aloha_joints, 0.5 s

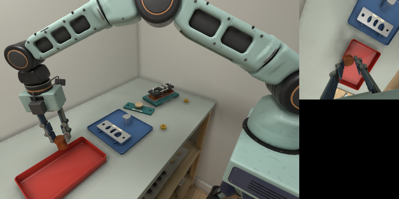R joints -23 60 15 57 -15 66 86, 595 322 111, -1 -2 -100, -75 -66 2, 38. Torso joints 432. Base. Camera 98 471 514, 51 -68 -52, -80 -61 1
[-0.401, 1.039, 0.264, 0.999, -0.266, 1.150, 1.495, 0.27, 0.432, 0.000, 0.000, 0.000]

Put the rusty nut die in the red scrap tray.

[-0.402, 1.049, 0.262, 0.995, -0.265, 1.148, 1.495, 0.23, 0.432, 0.000, 0.000, -0.001]
